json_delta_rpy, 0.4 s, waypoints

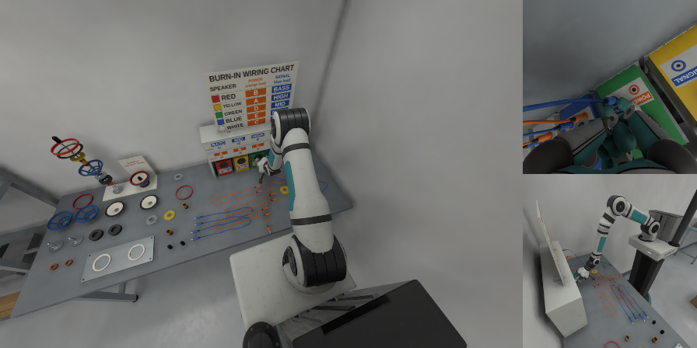R 710 -88 47, 72 -2 -69, 69 0 72, 33, tips 0 37 65, -15 13 83, 13 14 143, -13 13 143, 14 3 78. Base. Camera 13 162 918, 57 -20 -80, -33 -94 0

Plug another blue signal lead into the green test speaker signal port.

{"arm": {"position": {"x": 0.4, "y": 0.0, "z": -0.3}, "grip": 0.19, "thumb": {"thumb_x": 0.0, "thumb_y": -3.6, "thumb_z": 25.3}, "index": {"index_x": 20.9, "index_y": -15.4, "index_z": -59.4}, "middle": {"middle_x": -2.0, "middle_y": 0.3, "middle_z": 2.7}, "ring": {"ring_x": 1.5, "ring_y": 3.1, "ring_z": 4.9}, "little": {"little_x": -19.0, "little_y": 2.1, "little_z": -58.9}}, "base": {"forward": -0.1, "left": 0.0, "turn_left": 0.0}}
